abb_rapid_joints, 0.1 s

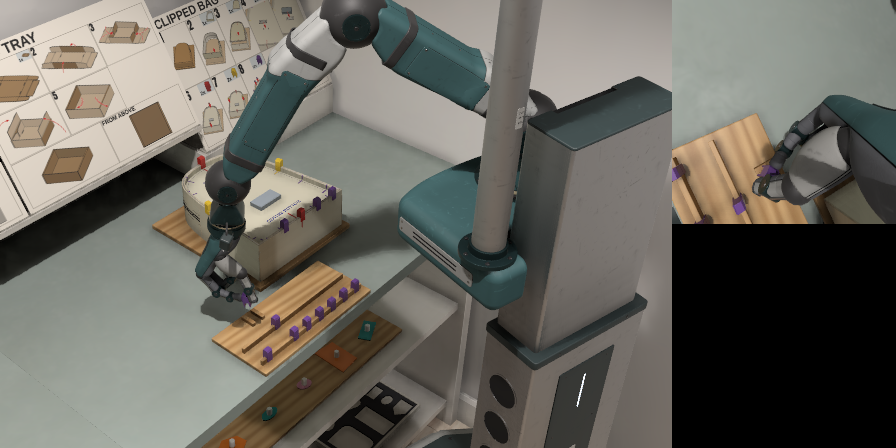R joints -59 49 103 23 19, 286 421 868, -43 -32 -85, 64 55 -53, 7, tips 19 17 125, 20 39 113, 6 40 63. Torso joints 717. Base. Camera -830 993 1979, 65 -46 -60, -57 -82 1
MoveAbsJ [-58.7,48.6,102.8,23.3,19.3], vmax, fine, tool0;
g_MoveTo 7.5;
Set_thumb [19.4,17.2,125.3];
Set_index [20.0,39.5,113.4];
Set_middle [5.6,39.9,63.5];
Set_torso [717.4];
Set_base [0.0,0.0,0.0];

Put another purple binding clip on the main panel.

MoveAbsJ [-55.0,46.9,100.3,27.8,-6.3], vmax, fine, tool0;
g_MoveTo 4.5;
Set_thumb [20.9,19.7,124.8];
Set_index [20.0,37.5,111.5];
Set_middle [5.6,39.6,62.8];
